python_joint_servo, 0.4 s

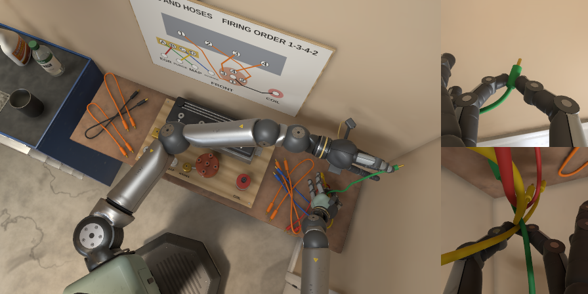R joints 98 13 -114 72 -34 -19 40, 806 0 139, 73 23 -65, -31 95 0, 0, tips 0 -8 144, 23 85 143, 0 3 146, -23 80 144. L joints 91 30 -66 72 -19 8 -110, 808 -3 539, 62 -78 9, -24 -8 97, 4, tips 0 9 142, 23 -78 145, 0 -13 147, -23 -78 145. Torso joints 700. Base. Camera 361 48 1309, 14 26 -96, 87 -50 0
right.servo_j([1.717, 0.235, -1.990, 1.259, -0.595, -0.337, 0.693])
right.gripper.move(0.000)
right.move_thumb(0.000, -0.008, 0.144)
right.move_index(0.023, 0.085, 0.143)
right.move_middle(0.000, 0.003, 0.146)
right.move_ring(-0.023, 0.080, 0.144)
left.servo_j([1.581, 0.516, -1.160, 1.263, -0.325, 0.140, -1.921])
left.gripper.move(0.004)
left.move_thumb(0.000, 0.009, 0.142)
left.move_index(0.023, -0.078, 0.145)
left.move_middle(0.000, -0.013, 0.147)
left.move_ring(-0.023, -0.078, 0.145)
torso.move(0.700)
base.move(0.000, 0.000, 0.000)

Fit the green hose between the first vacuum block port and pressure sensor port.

right.servo_j([1.708, 0.231, -1.993, 1.249, -0.585, -0.339, 0.686])
right.move_thumb(0.000, 0.016, 0.130)
right.move_index(0.023, 0.088, 0.140)
right.move_middle(0.000, -0.032, 0.121)
right.move_ring(-0.023, 0.078, 0.145)
left.servo_j([1.594, 0.511, -1.159, 1.255, -0.336, 0.140, -1.915])
left.gripper.move(0.000)
left.move_thumb(0.000, -0.026, 0.116)
left.move_middle(0.000, 0.042, 0.094)
